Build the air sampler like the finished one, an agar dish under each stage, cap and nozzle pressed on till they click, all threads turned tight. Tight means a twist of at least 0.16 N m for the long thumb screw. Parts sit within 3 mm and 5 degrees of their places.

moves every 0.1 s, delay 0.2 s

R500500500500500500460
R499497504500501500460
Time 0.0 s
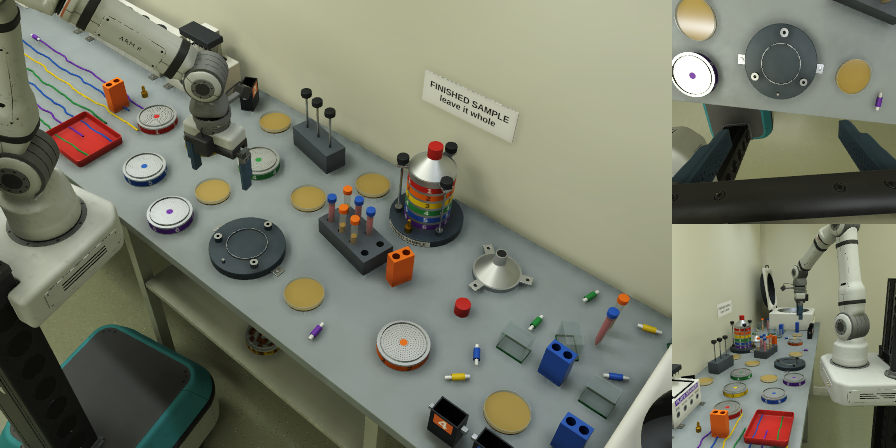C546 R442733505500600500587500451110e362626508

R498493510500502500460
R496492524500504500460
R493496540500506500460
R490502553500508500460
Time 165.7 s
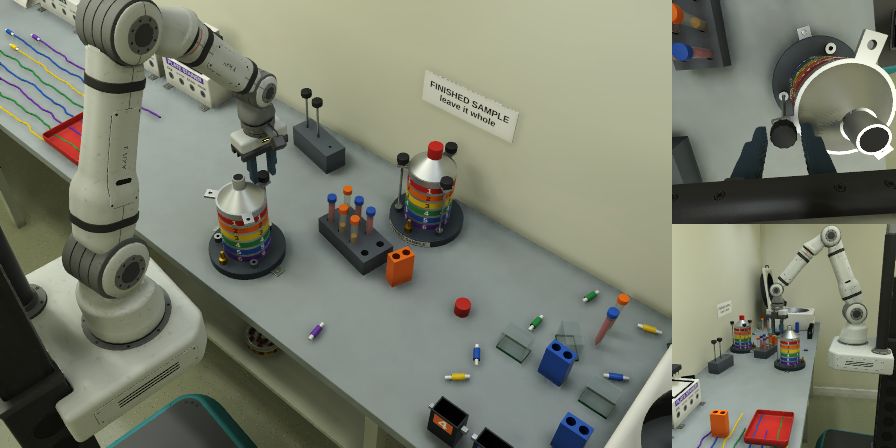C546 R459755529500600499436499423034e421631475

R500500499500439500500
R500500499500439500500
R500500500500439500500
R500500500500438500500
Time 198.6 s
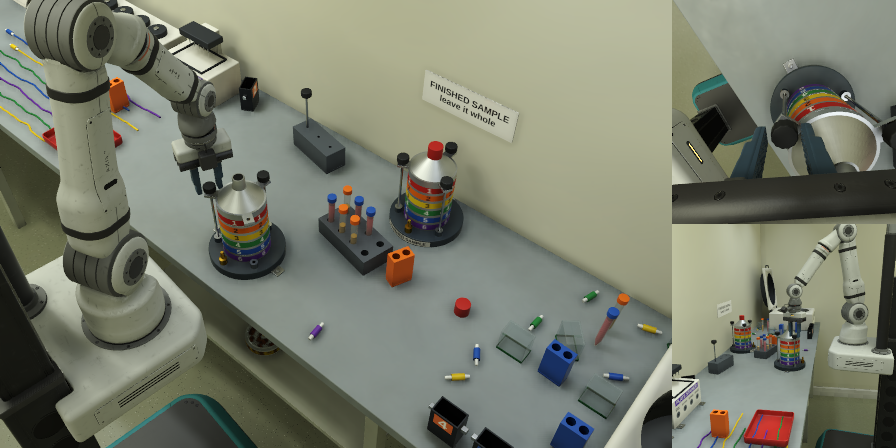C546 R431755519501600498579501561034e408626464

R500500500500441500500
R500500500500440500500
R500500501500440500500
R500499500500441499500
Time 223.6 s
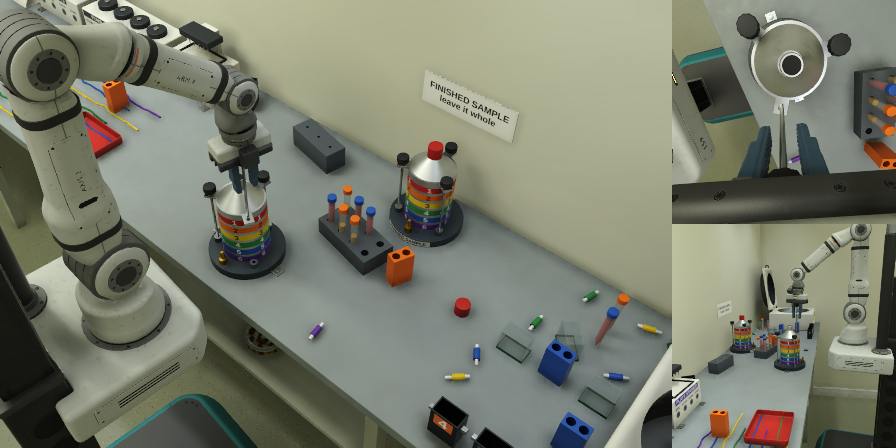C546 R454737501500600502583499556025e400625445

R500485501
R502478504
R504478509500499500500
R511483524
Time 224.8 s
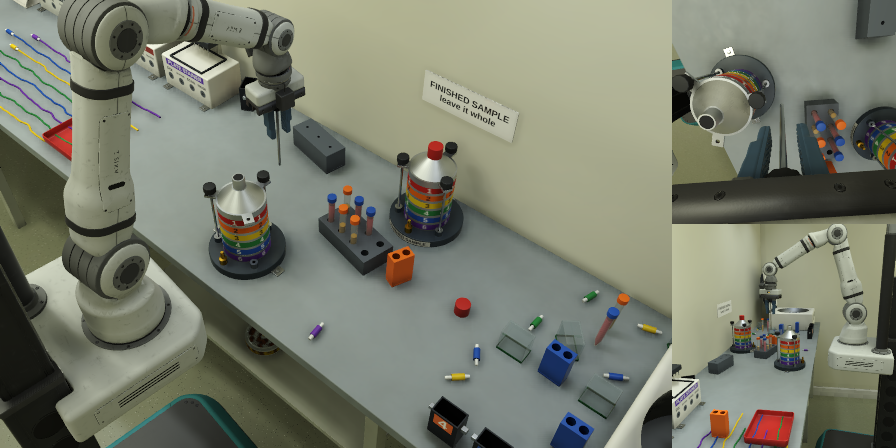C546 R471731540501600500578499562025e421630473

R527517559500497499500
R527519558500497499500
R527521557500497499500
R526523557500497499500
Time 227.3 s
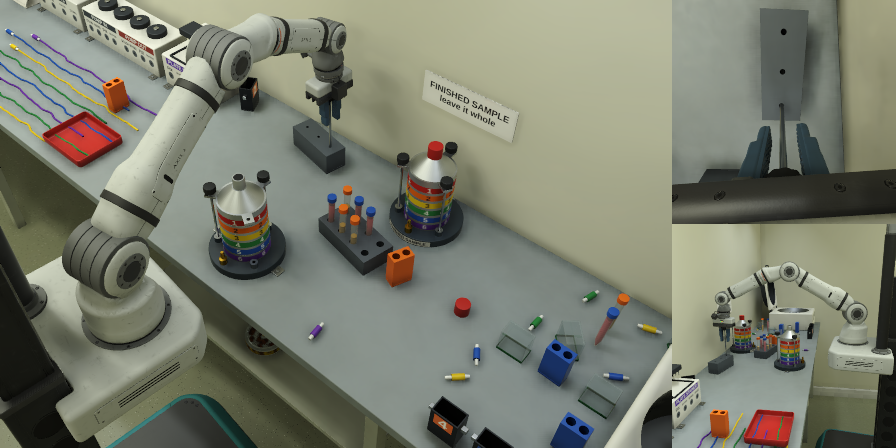C546 R495766591503600499572498569025e447673518

R500505500
R500512500
R500518500
R500519500
R500518500
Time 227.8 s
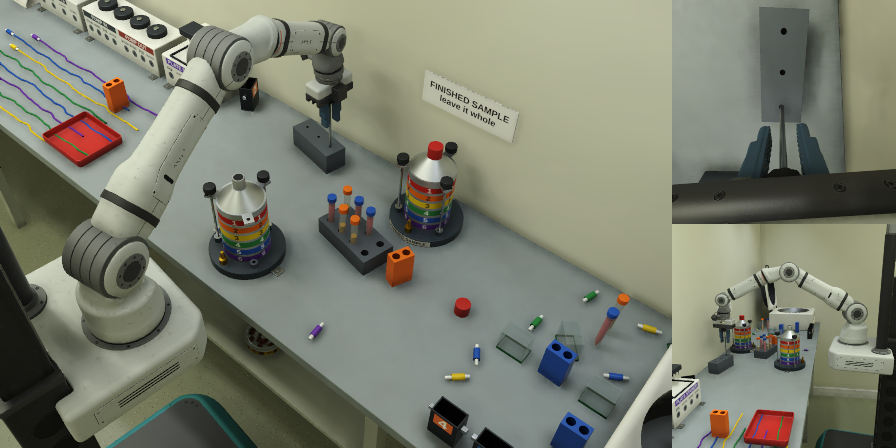C546 R495769591503600499572498569025e447674519

R500515500
R500512500
R500508500500499500515
hold
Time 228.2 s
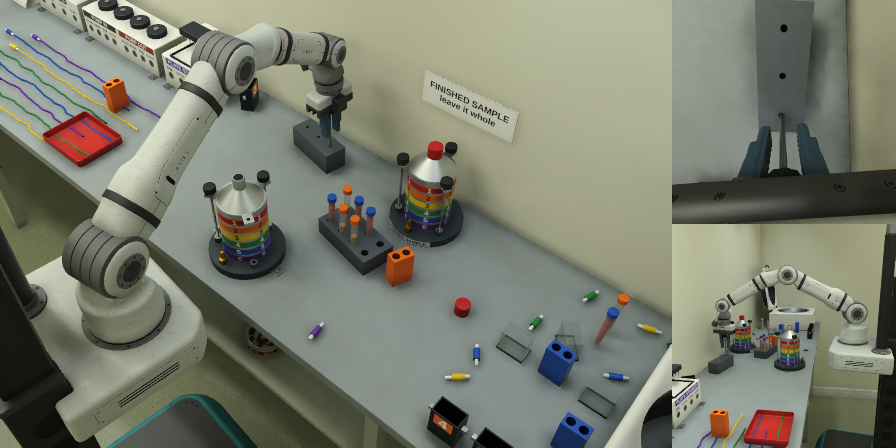C546 R495776591503600499572498569025e448677521

R500501500
hold
hold
hold
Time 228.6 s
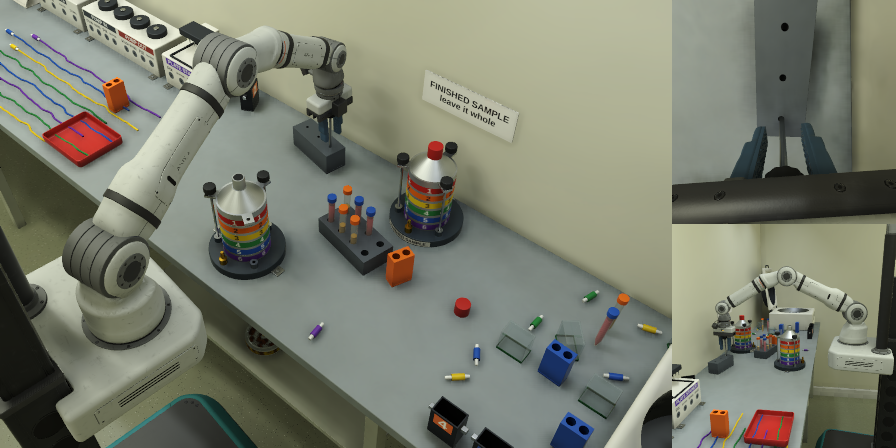C546 R495778591503600499571498570040e448678521

R500498500
R499491499
R499481500500500501500
R499472500501500502500
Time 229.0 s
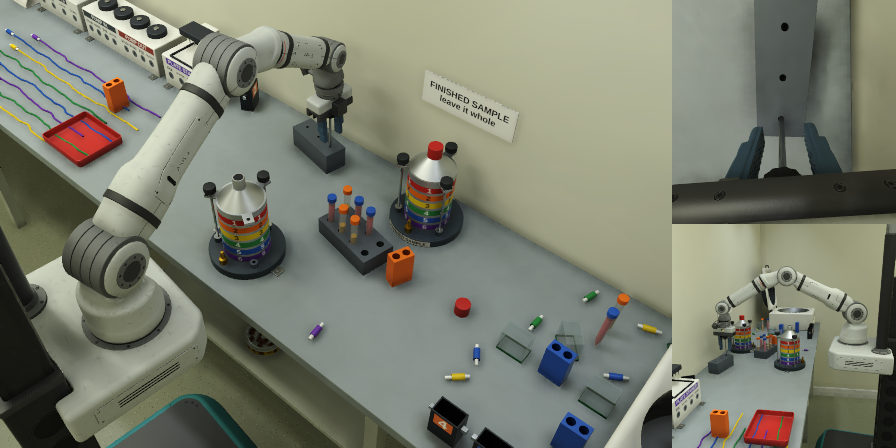C546 R495778591503600499571498570040e448677521

R499467499501500503500
R499469499
R499475499
R499486500
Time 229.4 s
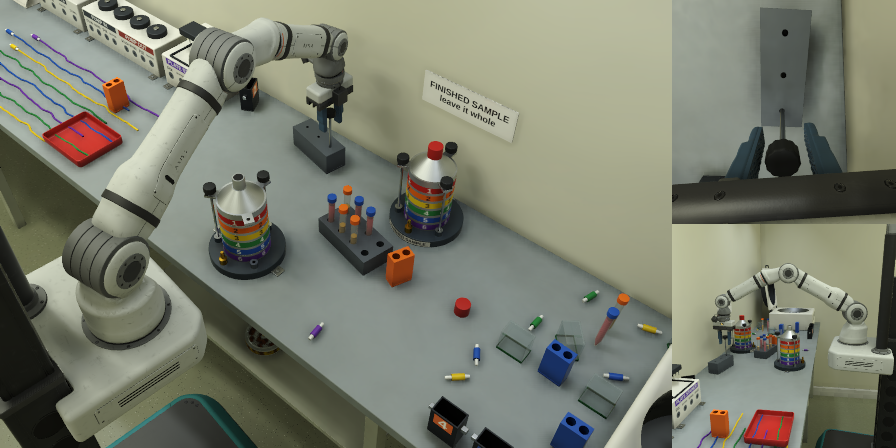C546 R495766591500600500571500570040e447672518

hold
hold
hold
R500500500500500500460
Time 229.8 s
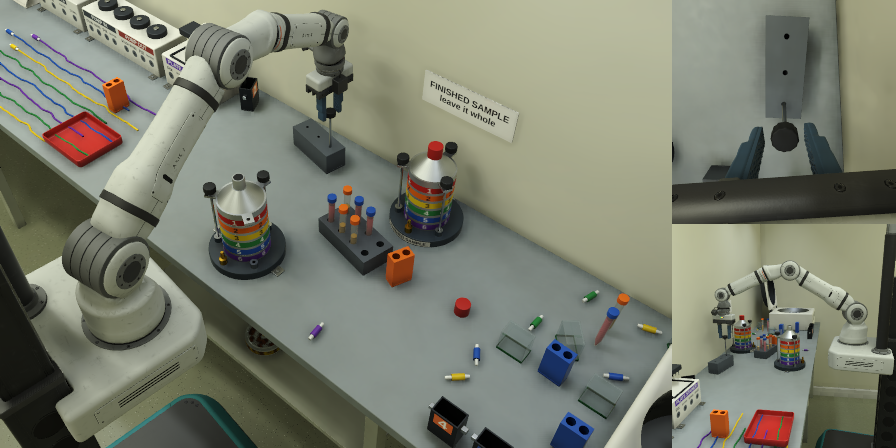C546 R494761591500600500571500570040e447671517

R501500500
hold
hold
hold
hold
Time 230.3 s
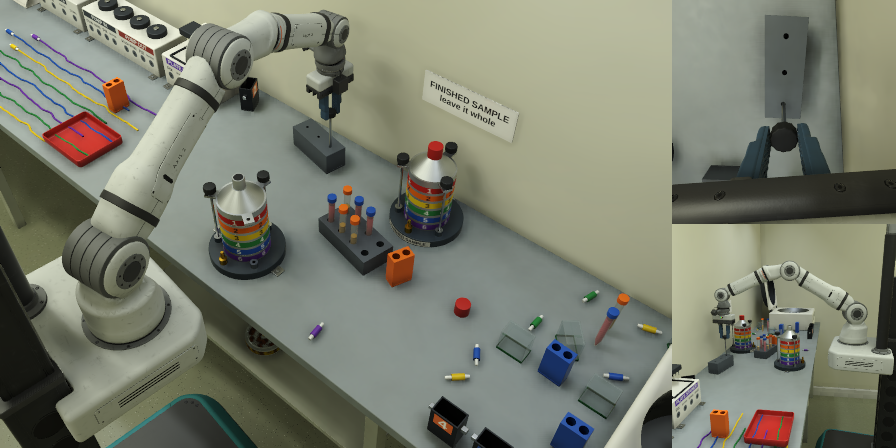C546 R495762591500600500571500570026e447671517

R500495499
R500487499
R500475499
R500463499
R498458497
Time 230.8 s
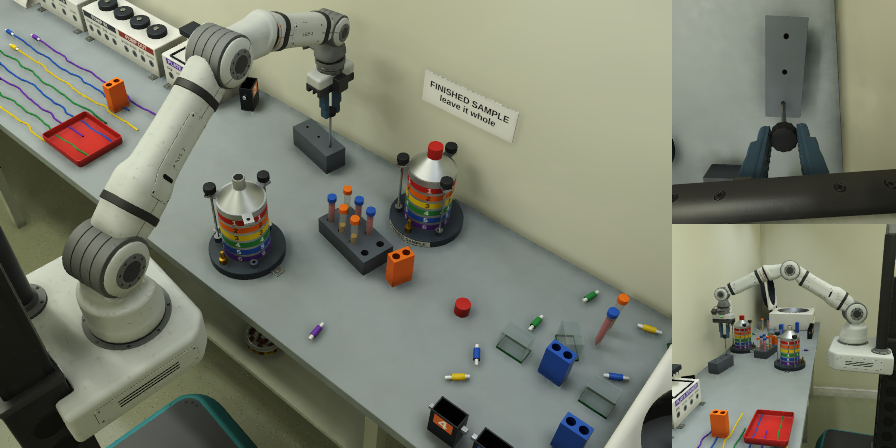C546 R495758591500600500571500570025e446670516

R497461494500501500500
R492465484
R486465469500502500500
R480464456500502500500
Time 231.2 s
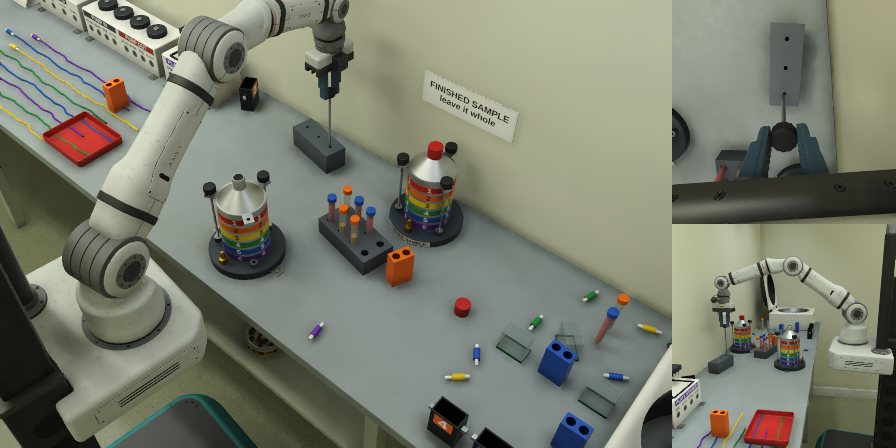C546 R494743590500600500572500569025e443662512

R476465447500503500500
R474469445499503500500
R473472443499503501500
R473473441499503501500
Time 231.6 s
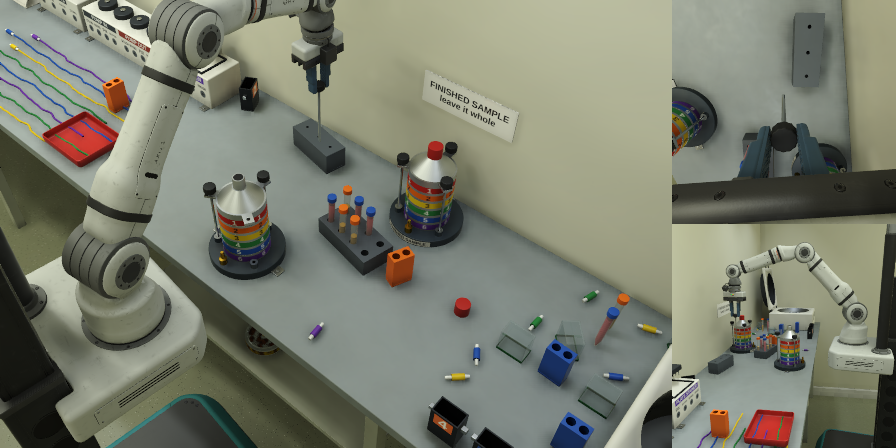C546 R486729571501600501574499567025e433643494

R473474440500504501500
R473476441499504500500
R473478440499503500500
R473479440499503500500
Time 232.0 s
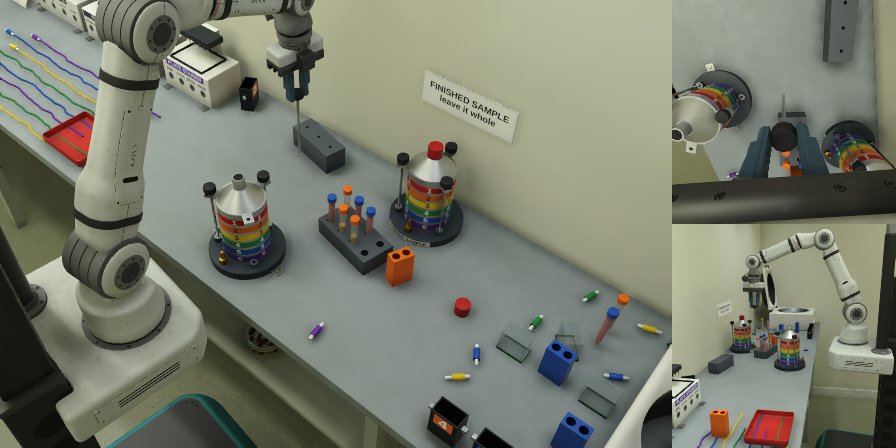C546 R475718548500600501577499563025e420630473

R472480439500503500500
R472483439499503500500
R472487439499503501500
R475493445499503501500
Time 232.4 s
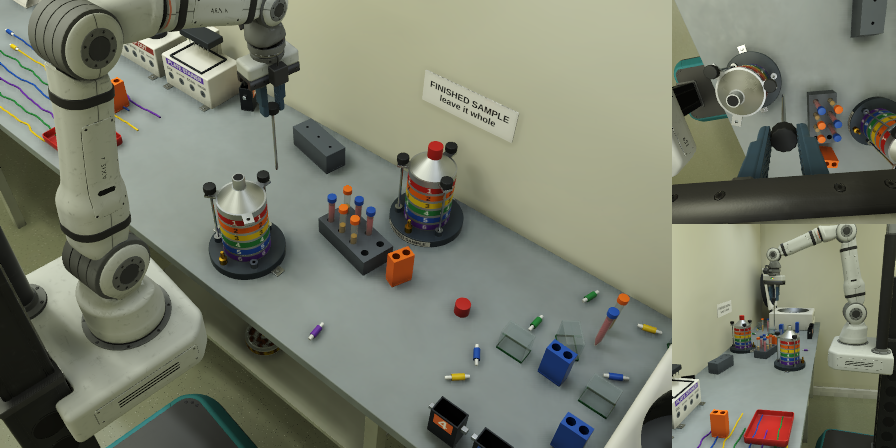C546 R464710523501600501580499560025e404625451

R480501455499503500500
R487509470499502500500
R494515486
R499514496
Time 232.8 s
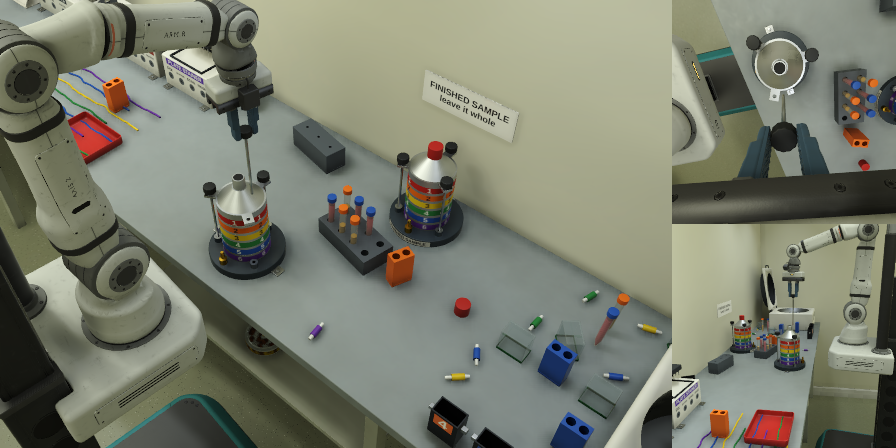C546 R454708502501600500582499557025e391626436

hold
hold
hold
R500505501
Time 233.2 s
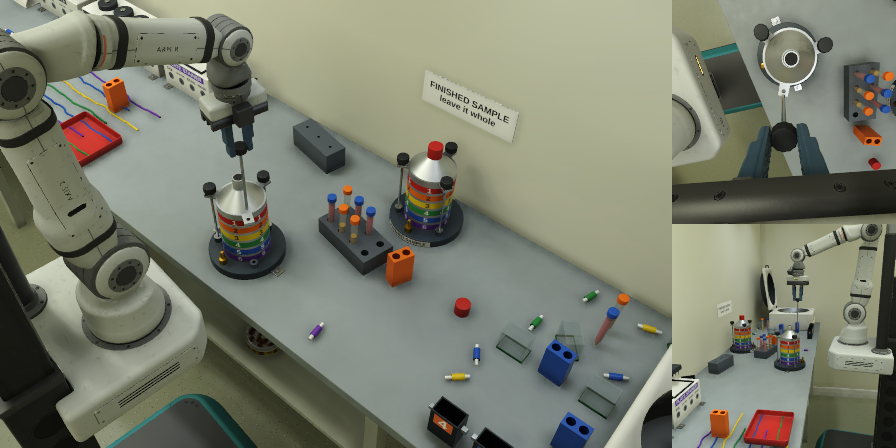C546 R453712500500600500583500556025e391625436

R500510501
R500514501
R500514500
R500512500
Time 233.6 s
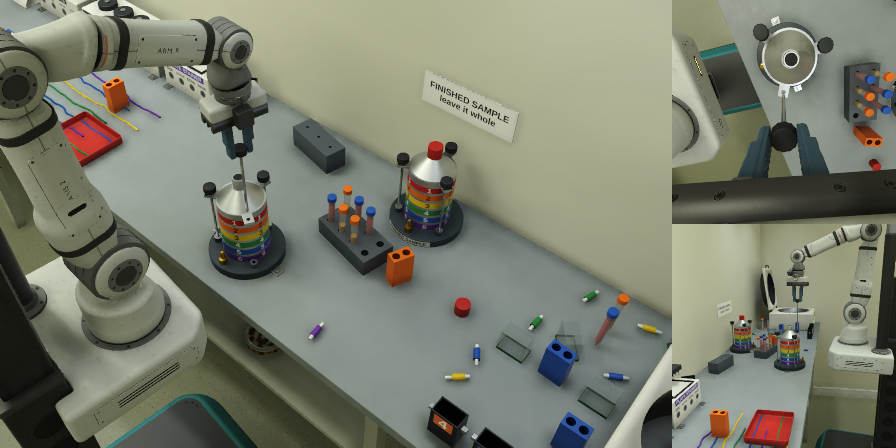C546 R453715500500600500583500556025e392625437

R501510500
R501508500
R500509500
R500511500
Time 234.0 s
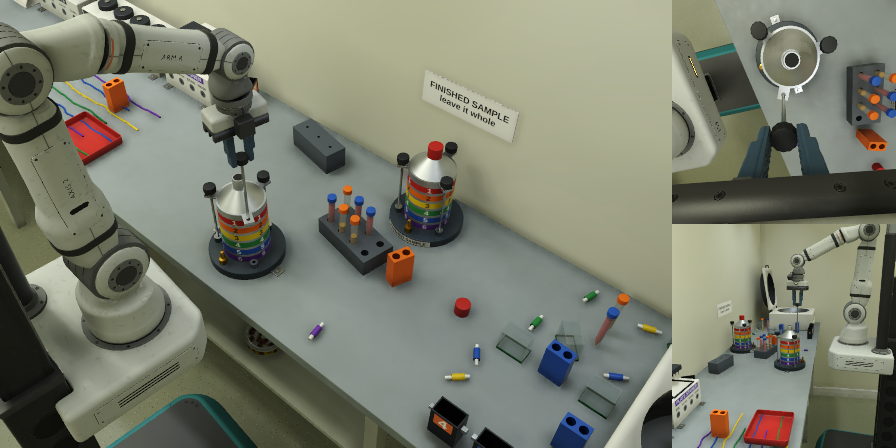C546 R454720500500600500583500556025e394625439

R500516500
R500524500
R500532500
R500536500500500499500
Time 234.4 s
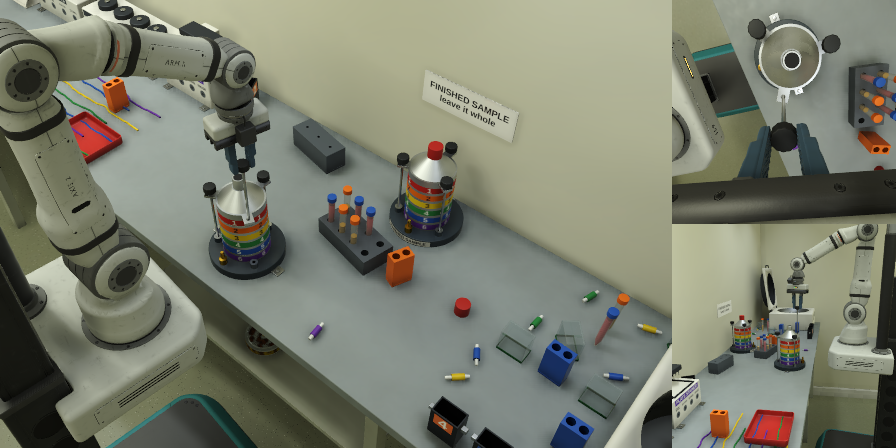C546 R454726500500600500583500556025e396625441

R500537500
R500537500
R500535500
R501528500
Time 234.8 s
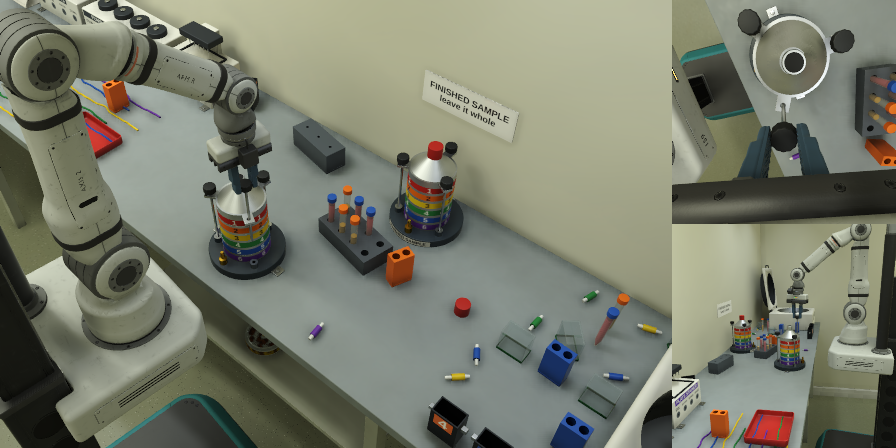C546 R453740500501600500582499557025e403625448

R500520499
R500510499
hold
R500500500
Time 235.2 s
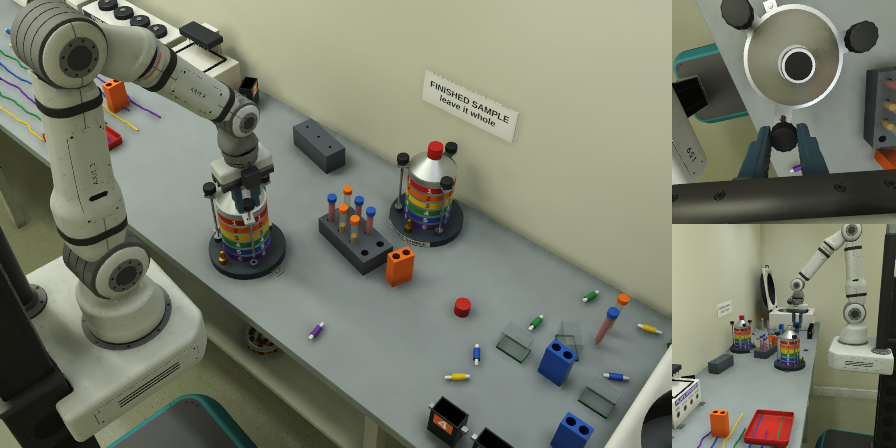C546 R453751500501600500582499557025e408625454

hold
hold
R499503500
R498506499
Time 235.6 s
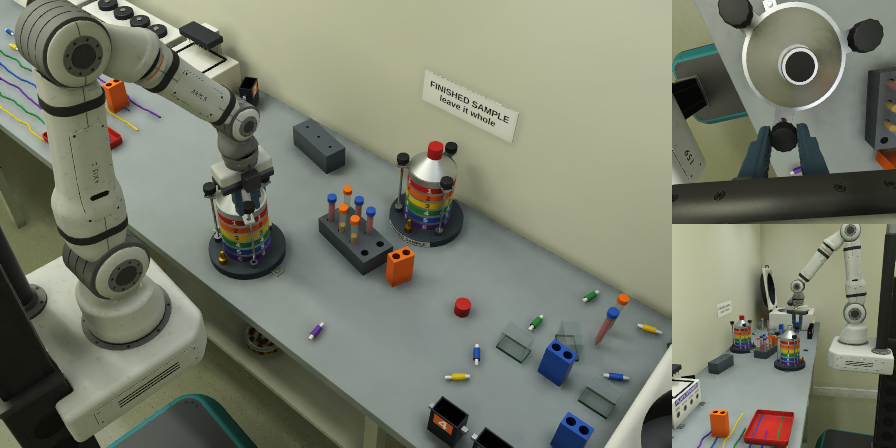C546 R453751500501600500582499557025e408625454

R498508499
R499508500
R500508500
R500508500
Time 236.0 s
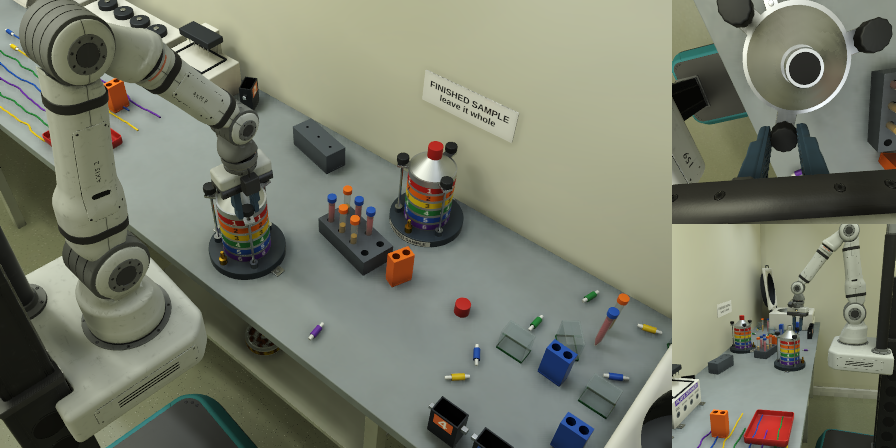C546 R453754500501600500582499557025e410625456

R500505500
hold
hold
R499503500500524500500
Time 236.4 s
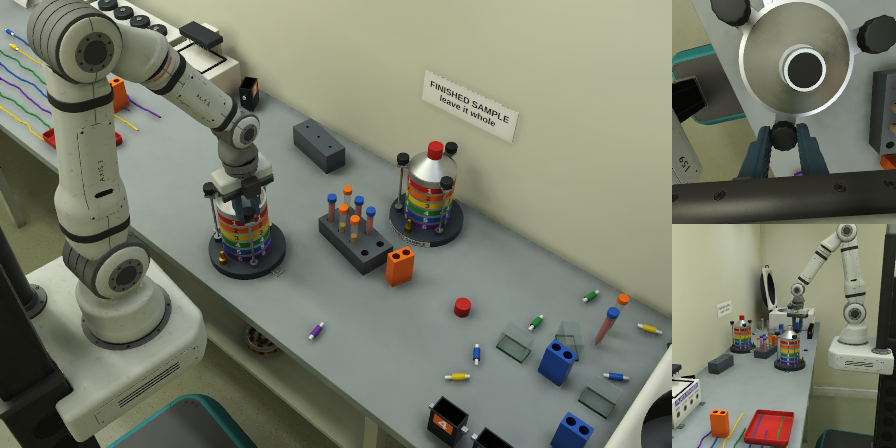C546 R453756500501600500582499557025e411626457

R500502500500548500500
R500502500500560501500
R500502500500561501500
R500502500500562500500
